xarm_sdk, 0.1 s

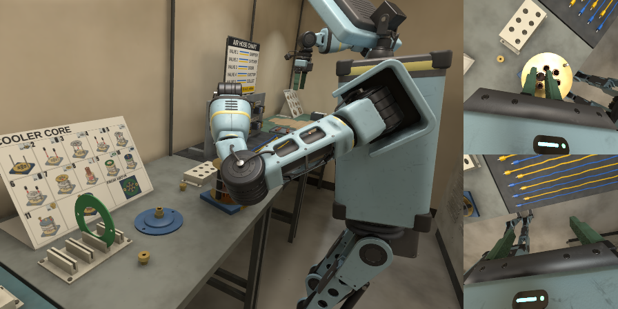R 339 -369 405, 0 0 -100, 0 -100 0, 110. L 442 143 220, 21 -45 -87, -91 -42 0, 18. Base. Camera 26 965 493, 41 -86 -32, -89 -45 9
right.set_servo_cartesian([339.3, -368.7, 405.3, 179.9, -0.1, -0.1])
right.set_gripper_position(850)
left.set_servo_cartesian([441.9, 143.1, 220.1, -179.8, -30.0, -65.5])
left.set_gripper_position(136)
base.move(0.0, 0.0, 0.0)

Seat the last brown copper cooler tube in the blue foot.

right.set_servo_cartesian([339.2, -368.7, 405.4, 179.9, -0.1, -0.1])
left.set_servo_cartesian([441.1, 143.8, 176.1, -179.7, -30.0, -65.5])
left.set_gripper_position(67)
base.move(0.0, 0.1, 0.0)
